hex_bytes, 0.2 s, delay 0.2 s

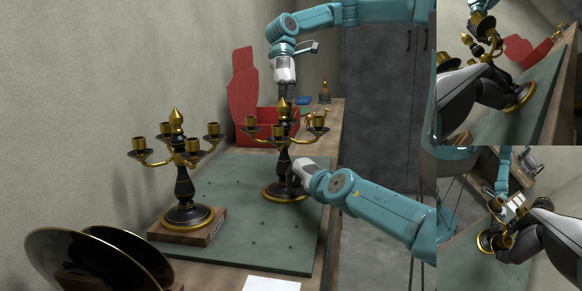R 158 208 903, 0 100 1, -22 1 -98, 26, tips 15 18 124, 15 75 126, 6 43 74. L 150 368 785, -22 76 61, 25 65 -71, 0, tips 13 -45 122, 19 -52 126, 4 -50 125. Camera 408, -2 30 95, 100 8 0

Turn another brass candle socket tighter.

8018008007F57F935CBAA800800800800800800800800800801800800800800800FFF800800800800800800800800800
